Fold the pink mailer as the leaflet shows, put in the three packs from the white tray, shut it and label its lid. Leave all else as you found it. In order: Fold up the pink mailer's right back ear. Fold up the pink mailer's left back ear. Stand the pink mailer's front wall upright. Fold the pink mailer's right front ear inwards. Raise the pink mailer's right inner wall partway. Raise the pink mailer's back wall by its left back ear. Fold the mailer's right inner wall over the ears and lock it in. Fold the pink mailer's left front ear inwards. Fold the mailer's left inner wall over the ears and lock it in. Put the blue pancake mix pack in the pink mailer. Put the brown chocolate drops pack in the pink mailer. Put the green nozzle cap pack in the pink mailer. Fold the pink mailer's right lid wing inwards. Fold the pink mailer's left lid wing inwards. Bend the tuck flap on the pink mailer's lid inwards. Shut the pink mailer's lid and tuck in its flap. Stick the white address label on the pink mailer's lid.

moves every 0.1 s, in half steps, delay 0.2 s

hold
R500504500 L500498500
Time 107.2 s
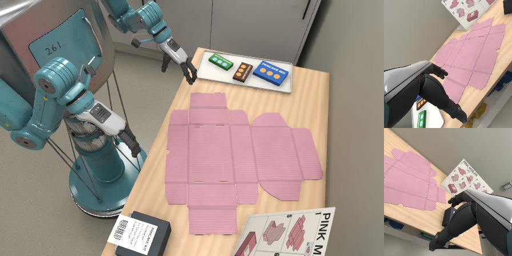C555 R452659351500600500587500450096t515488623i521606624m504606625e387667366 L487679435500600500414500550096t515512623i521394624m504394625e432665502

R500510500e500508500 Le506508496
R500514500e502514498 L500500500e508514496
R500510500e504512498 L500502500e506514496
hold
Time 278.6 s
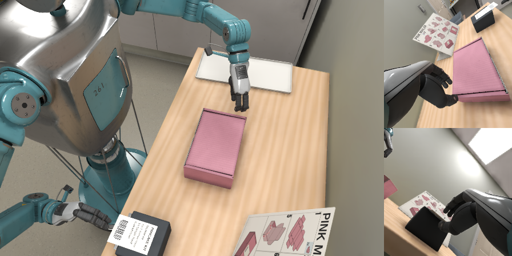C555 R441696308588539472537408489024t515528624i521566625m504567626e384645279 L537678401502600499477501597030t515475624i521430625m504431625e503646488

hold
R516500493
R532500487
R541500485
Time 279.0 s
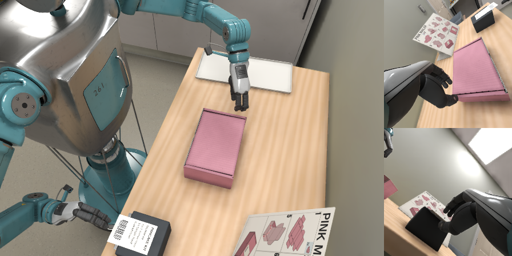C555 R441696308588539472537408489024t515528624i521566625m504567626e384645279 L537678401502600499476501597030t515475624i521430625m504431625e503646488

R536502487
R522500491
hold
R500500500
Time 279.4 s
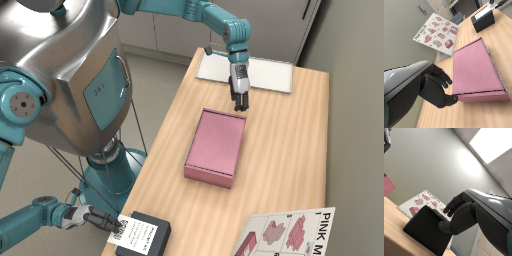C555 R449696305588539472537408489024t515528624i521566625m504567626e386644279 L537678401502600499476501597030t515475624i521430625m504431625e503646488

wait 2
R500500500t500504500i500497500m500494499
hold
Ri500497501m500494500
Rt500503500i500497500m500495500
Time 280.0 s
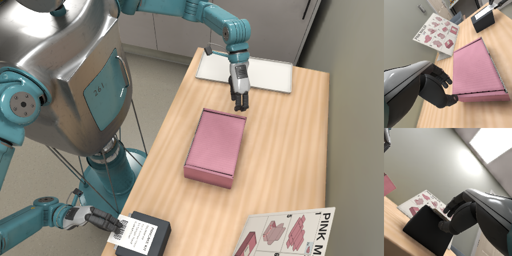C555 R449696305588539472537408489018t515530624i521564625m504562625e386644279 L537678401502600499476501597030t515475624i521430625m504431625e503646488

Ri500496500m500495500
Rt500503501i500495500m500495500
Rt500503500i500496500m500495500
Rt499504500i500495500m500495500
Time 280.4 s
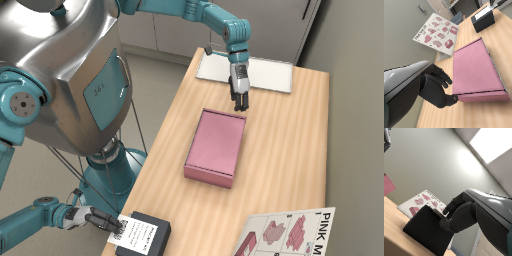C555 R449696305588539472537408489010t516533624i521560625m504556625e386644279 L537678401502600499476501597030t515475624i521430625m504431625e503646488

Rt499505500i500495500m500498500
Ri500495500m500500499
Rt500504500i500495500
Rt500505500i500499500
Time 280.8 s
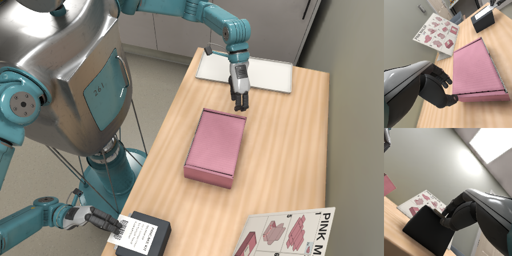C555 R449696305588539472537408489002t515537624i521555626m504554626e386644279 L537678401502600499476501597030t515475624i521430625m504431625e503646488

Rt501503499i500497499m500498500
Rt501508497i499493497m500496499
Rt501512495i499489496m500494498
Ri499490496
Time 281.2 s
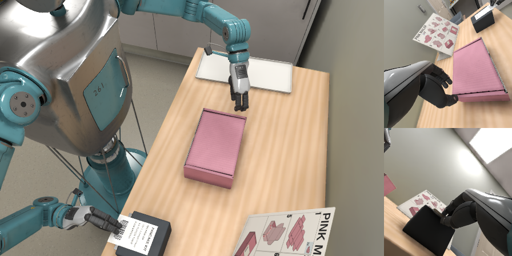C555 R449696305588539472537408489000t515539625i521554626m504554625e386644279 L537678401502600499476501597030t515475624i521430625m504431625e503646488

hold
R498500500
R492490502
R484478505
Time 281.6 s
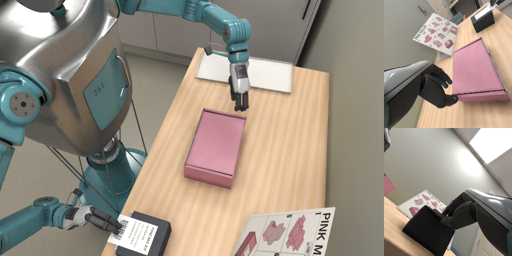C555 R449696305588539472537408489000t515541624i521553626m504553625e386644279 L537678401502600499476501597030t515475624i521430625m504431625e503646488

R476454507 L498500500
R472432511
R484420513
R497422520
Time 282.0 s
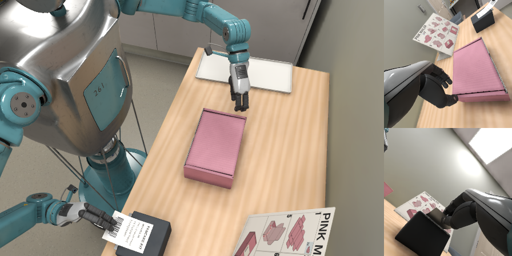C555 R445687306587539471538408489000t515541624i521552625m504553625e382636278 L536678401502600499477501597030t515475624i521430625m504431625e503646488

R527452537500500498500
R556484554
R578506565502500496500
R584512569e566594514
